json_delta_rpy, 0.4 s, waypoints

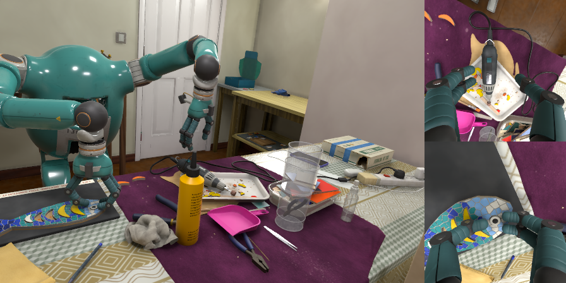R 645 -101 19, 2 0 -100, 46 89 1, 21, tips 0 -20 130, 12 18 131, -12 18 131. L 590 227 145, -18 8 -98, -33 93 13, 69, tips 0 44 145, 12 -43 147, -12 -42 147. Base. Camera 1338 -272 450, -76 57 -32, 57 82 11

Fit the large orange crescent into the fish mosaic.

{"right": {"position": {"x": -21.3, "y": 18.6, "z": 18.2}, "rotation": {"roll": -0.2, "pitch": 0.4, "yaw": 19.5}, "thumb": {"thumb_x": 0.0, "thumb_y": 0.1, "thumb_z": 0.0}, "index": {"index_x": 0.0, "index_y": 0.1, "index_z": -0.1}, "middle": {"middle_x": 0.0, "middle_y": -0.5, "middle_z": 0.0}}, "left": {"position": {"x": 0.0, "y": 0.0, "z": 0.1}, "thumb": {"thumb_x": 0.0, "thumb_y": -0.4, "thumb_z": -0.1}, "index": {"index_x": 0.0, "index_y": -0.4, "index_z": 0.0}, "middle": {"middle_x": 0.0, "middle_y": -0.4, "middle_z": 0.0}}, "base": {"forward": 0.0, "left": -0.1, "turn_left": 0.0}}
